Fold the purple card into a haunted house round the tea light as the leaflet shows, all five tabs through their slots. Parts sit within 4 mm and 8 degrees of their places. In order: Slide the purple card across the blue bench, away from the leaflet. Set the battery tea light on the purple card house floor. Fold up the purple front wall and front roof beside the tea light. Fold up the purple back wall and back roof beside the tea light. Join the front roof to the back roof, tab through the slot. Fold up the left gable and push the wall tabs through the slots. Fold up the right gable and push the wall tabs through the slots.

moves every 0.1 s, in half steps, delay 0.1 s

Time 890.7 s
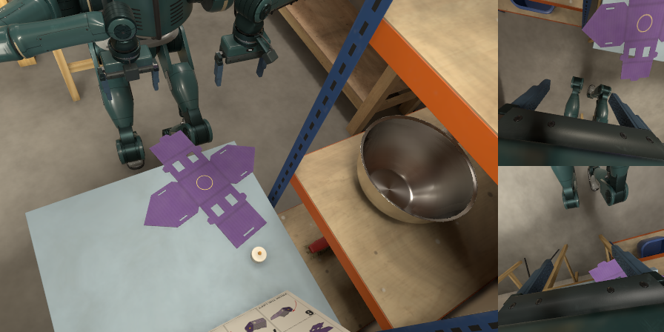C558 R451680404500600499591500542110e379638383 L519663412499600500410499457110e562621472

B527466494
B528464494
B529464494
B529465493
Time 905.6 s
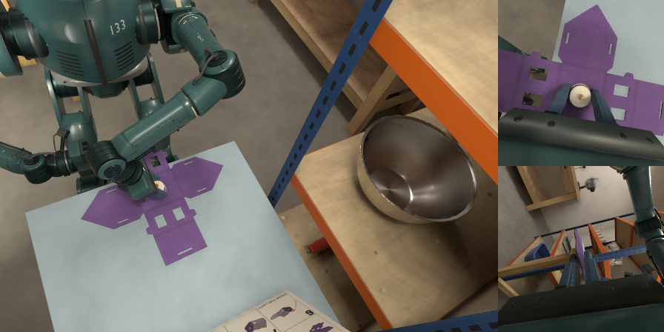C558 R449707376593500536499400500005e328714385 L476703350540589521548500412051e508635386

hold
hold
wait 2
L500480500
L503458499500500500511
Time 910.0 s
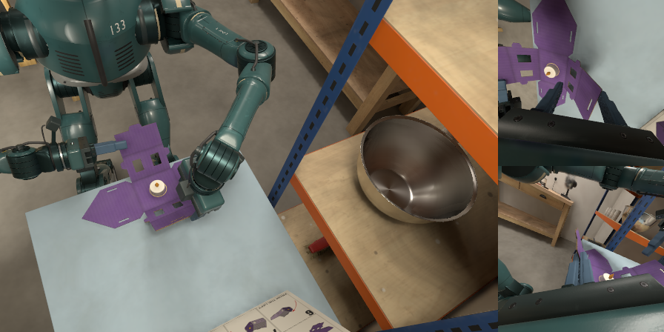C558 R453687369590511541540442429001e334702362 L495677331475597505548517414066e528634401

R511484478527500515500 L484478528497500508500
R511486478527502515500 L484478528497500508500
R511488478527502515500 L484480530e516486527
R513488479527500515500 L485484531497500501460
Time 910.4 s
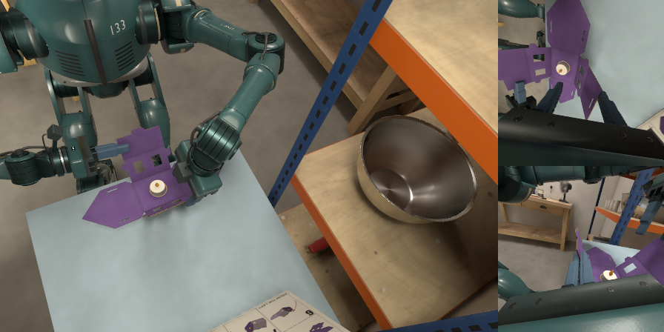C558 R456684364589513544545463419001e338700357 L491673337470595502547517414066e533632406

R511490478525500515500 L488490523492500497460
R511494478523502514500 L491494516487500494460
R511494478523502514500 L494496513484500491460
R511496478523500514500 L494498513482500490460
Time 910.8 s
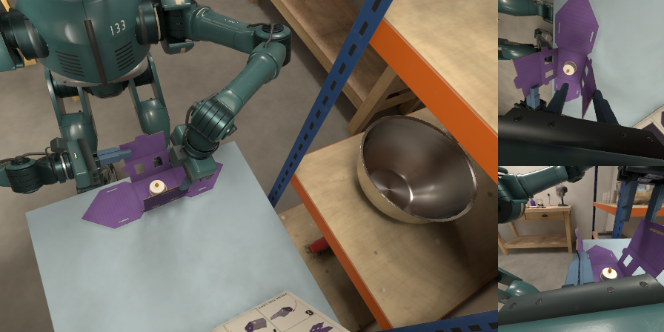C558 R458682359588514546548484414001e342697353 L489670342473596495548509413037e536630412

R513498479523500512500 L494500513480500489467
R513498479523502512500 L492498512478500489500
R511500480523500514500 L494500513478500489500
R511502480521500513500 L494500513478500489500
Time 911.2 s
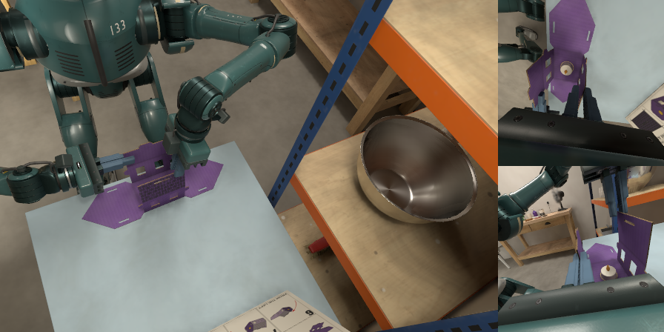C558 R461681355586514548548505413001e346696350 L487670345482596480548491413002e539628418

R509504484521500513500 L496502513480502489500
R505504491523500514500 L496504513482502490500
R503506492528500516500 L495506515478500489500
R503506491530500516500 L494508517472502484500
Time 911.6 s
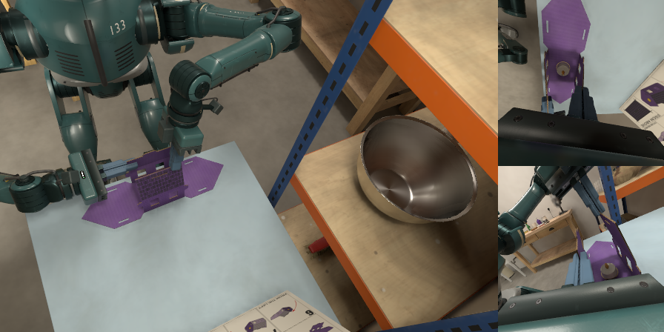C558 R463681352585514551547525415001e348694348 L486671348490593465547474416001e542627423

R506506489532500519500 L494510519470502484500e510490528
R503508491532500519500 L494510517472502484500
R503508492532500517500 L495510515477502486500
R503510491532500517500 L497508509484502491500
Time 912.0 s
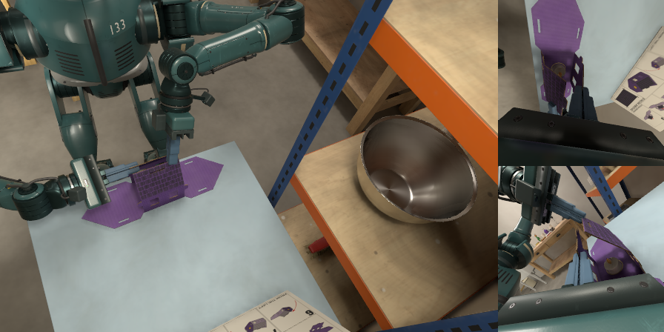C558 R464682350583512554541551424001e350693347 L484673351500584446542451424001e543625427

R503510492532500519500 L501504504493500496500
R502510494530500518500
R499508496518498510500
hold
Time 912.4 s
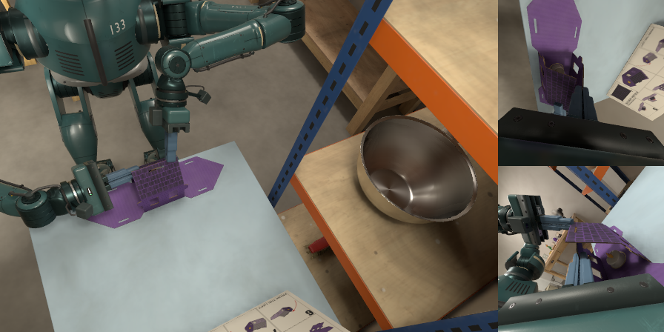C558 R465683349582510556534571438001e352693347 L483673352503581441541445427001e543625427

hold
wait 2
R497502501 L505504497
R497502503 L506506496499502497500
L504506499495502496500
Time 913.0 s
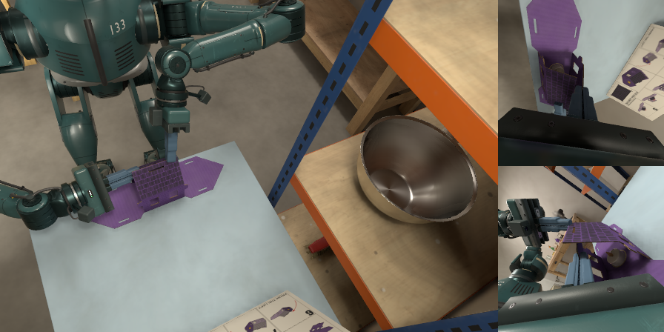C558 R465683349582510556533572439001e352693347 L484673352503581441541445427001e543626427

L501508504491500495500
L500508506490500492500
L500508506490500492500
L501508504490500492500
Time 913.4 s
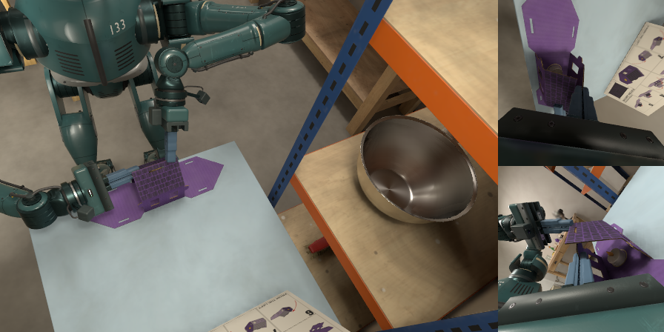C558 R465683349582510556533572439001e352693347 L483674353506577436539439431001e543626428

R497502501498500499500 L501508504491500495500
hold
R498502499 L502504501501500498500
hold
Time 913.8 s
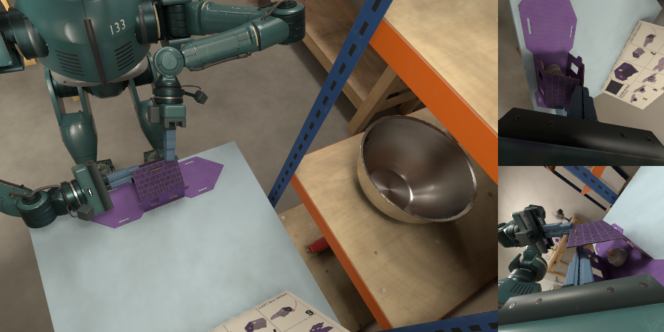C558 R464683349582510556533571438001e351693347 L483675354508572431536433435001e544627427

hold
hold
R498502499498498499500 L502504501499500497500
L502506501497500497500
L501508503495500496500
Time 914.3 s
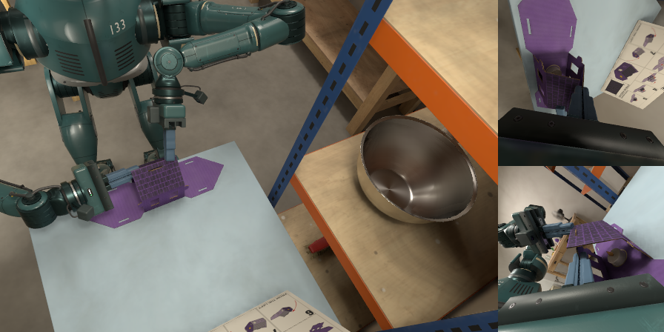C558 R464683349582510556534571438001e351693347 L483675354509571430536432436001e544627427

R498502499498500499500 L501508504493500496500
hold
hold
L503504499501500498500
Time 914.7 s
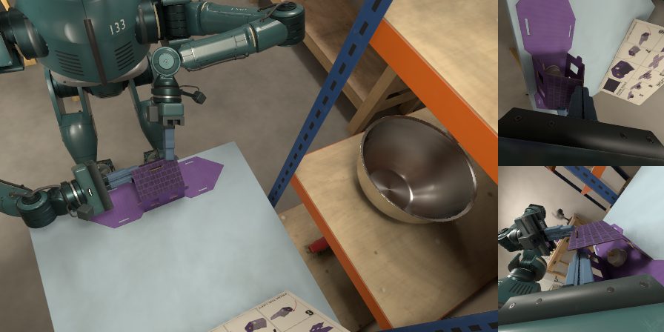C558 R464683349582510556534571438001e351693347 L482676354510568427534429439001e544627426

hold
hold
L500500500500500500500
hold
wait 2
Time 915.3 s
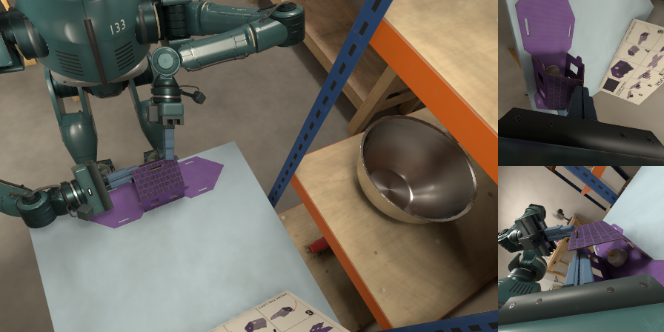C558 R464683349582510556534571438001e351693347 L482676354511567427534428439001e543627426

L501500498500500500512
R500502500 L502500501
L503500505503496497500
L505498510507492492500
L507494511508488490500
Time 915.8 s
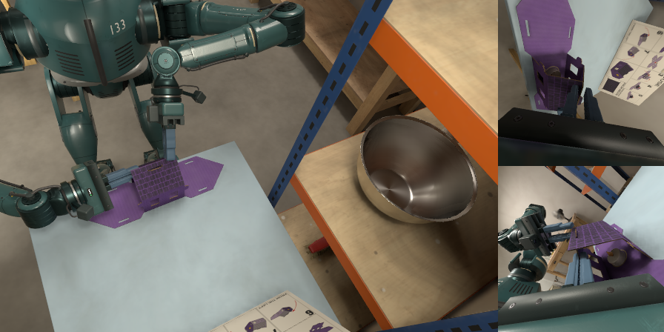C558 R464683349582510556534571438001e351693347 L483676355514568428534429439013e542626425

L508492513506488489531
L513492513506498489500
L519496513509508491500
L527500513511520493500
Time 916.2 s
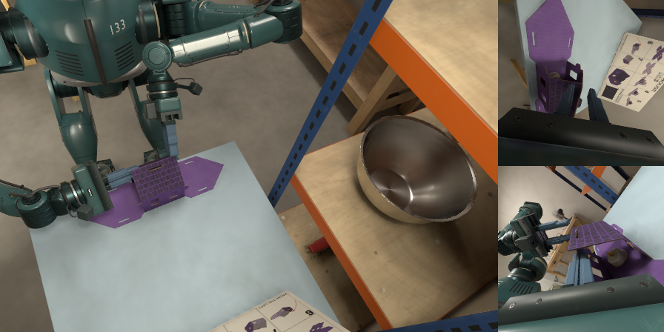C558 R464683349582510556534571438001e351693347 L485674358522570432531429436035e541623426

L534502513513528494500
L537504515513532494500
L535502514513534494500
L535502516513534494500
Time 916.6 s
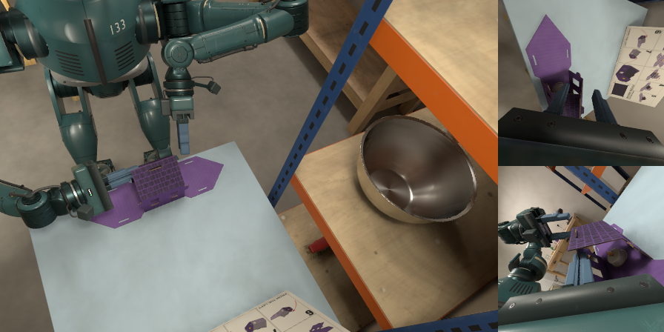C558 R464683349582510556534571438001e351693347 L493675361511576436512435425044e549630441

L537502516513534494500
L537504516513532492500
L535504514513532492500
L532508513513534494500
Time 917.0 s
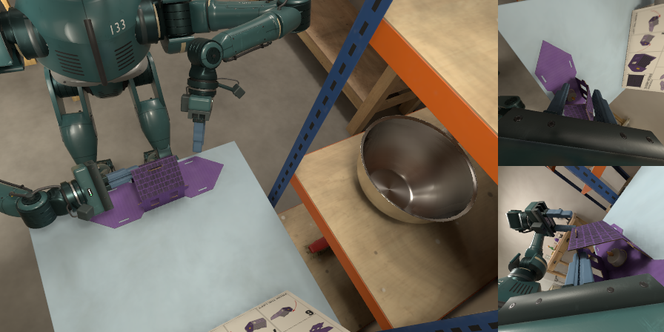C558 R464683349582510556534571438001e351693347 L500675365499581442489442419044e552636453

L526514511513534494500e504512527
L521520507513534494500
L518524502513534494500
L518528502515532494500
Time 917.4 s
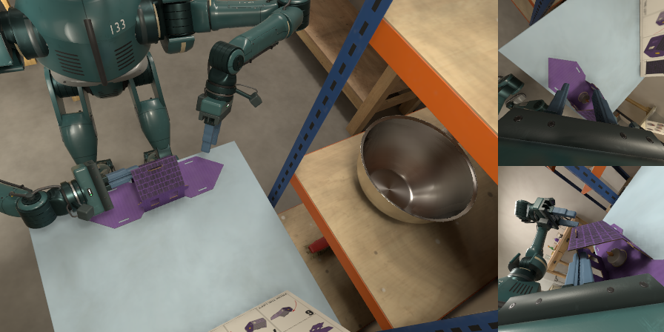C558 R464683349582510556534571438001e351693347 L505678367490586450469450420044e552638456

R498500499501500496500 L516530503513532494500
R496500499 L514530503513534492500
R498500499501500496500 L514530503513534492500
R498500499501500496500 L515528501513534494500
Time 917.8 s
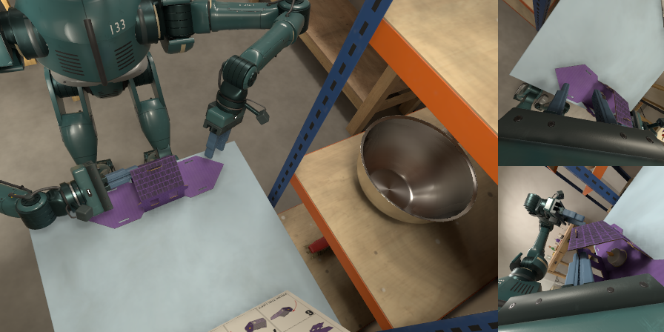C558 R464683349582508556535571439001e351694347 L509685367482592464444461427044e553640453

R496500499501500496500 L516530501513532494500
R496500499501500496500 L516530503513532494500
R496500499501500496500 L514530503513534494500
L515534501513532494500e497498472
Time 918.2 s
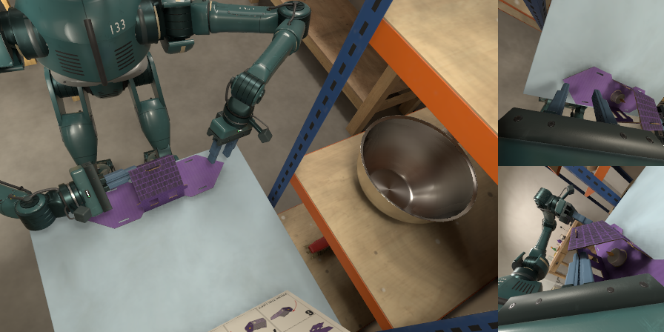C558 R463683349582505556537570439001e351695348 L513692368479595478425470441044e553641448

R500502500 L514540503513528494500e497498476
L510540501506518496500e499504485
L504538501
L502524501
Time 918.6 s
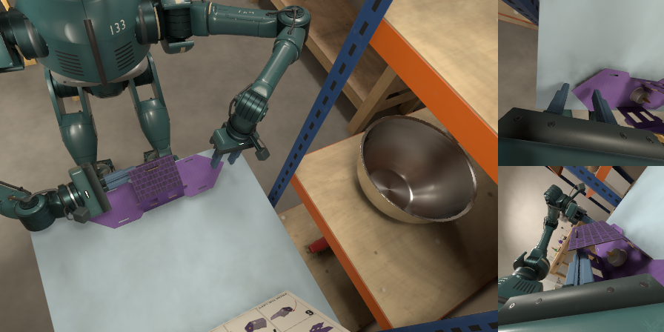C558 R463683349583504556537570440001e351695348 L515700368479597488415476453044e552642445

hold
L500500500
hold
L500500500502500501500
hold
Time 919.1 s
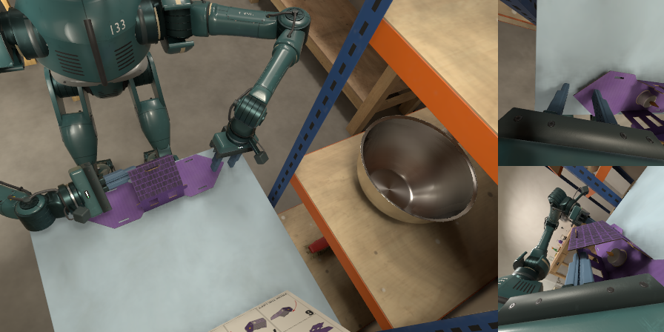C558 R463683349583504556537570440001e351695348 L515702368479597488415476453044e552642445

L500500500500500500500
hold
L498500499
L490504499
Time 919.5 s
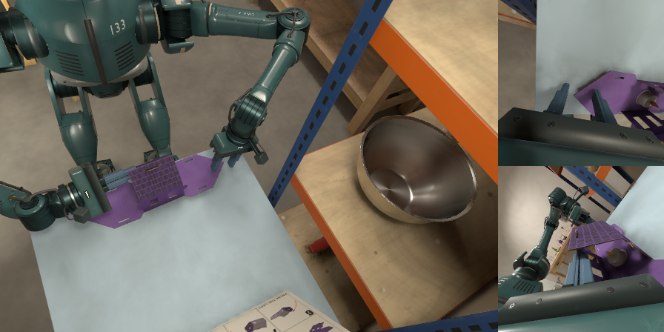C558 R463683349583504556537570440001e351695348 L515702368479597488415476453044e552642444

L483506501
L484506499
L489502496497500501500
L493494496
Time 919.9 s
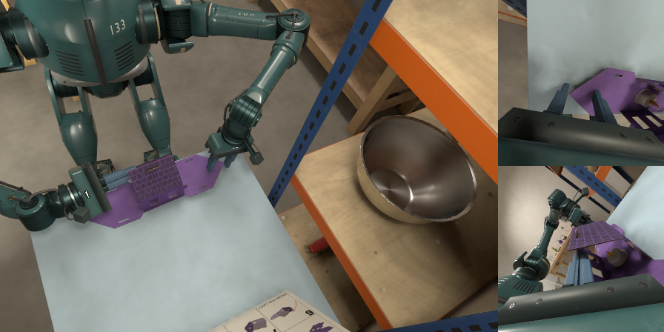C558 R463683349583504556537571440001e351695348 L512703368479597488415476453044e552642443

R502502501497500501500 L495486496
R504502501497500503500 L495476496
R505502504497500503500 L495470496
R507502504497500503500 L491462495
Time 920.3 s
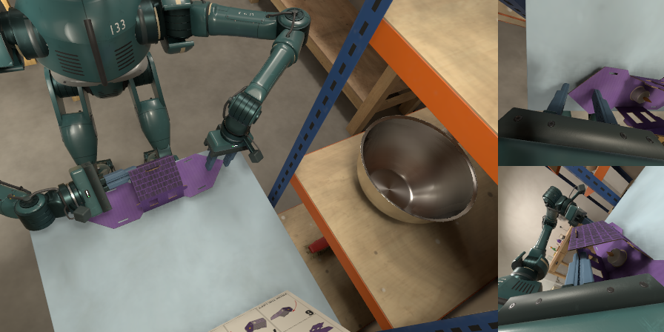C558 R463683349582507556536570439001e351694348 L511698368479597488415476453044e552641443

R508502503496500505500 L486454491
R506502502 L482452490
L477452486e490472480
L472452484
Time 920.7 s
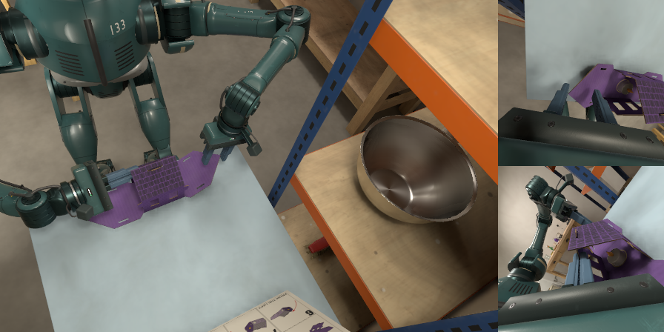C558 R464683349582510556534570438001e351693347 L507688365479597488415475453044e551636440

L470454482
L466460480
L463462479
L459468478
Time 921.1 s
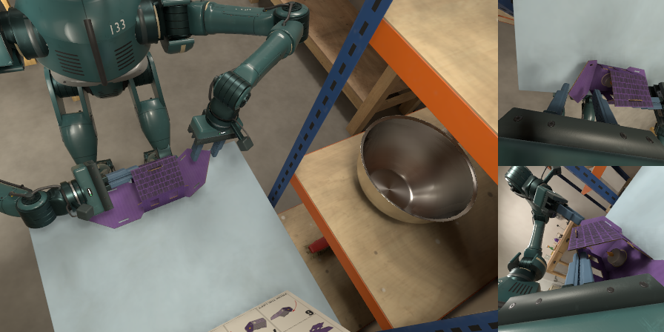C558 R464683349582510556534570438001e351693347 L500678361479597488415476453044e547631433

L459474476501500498460
L470484482504500495460
L482492490505500491460
L487496494506500487500e477476473
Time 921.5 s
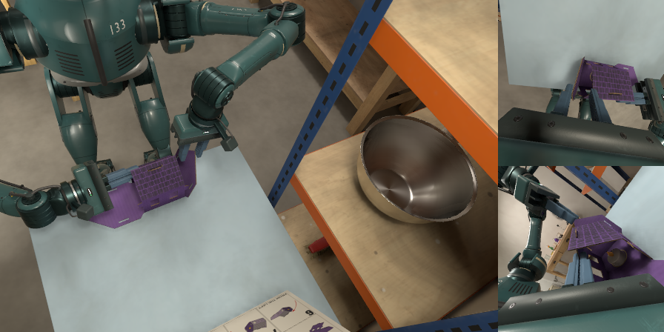C558 R464683349582510556534570438001e351693347 L493674357483598490414480453023e543627425

L489496494507500485500e475474473
L488498492507500485500e476478471
L488498492506500487500
L488500492508500488500
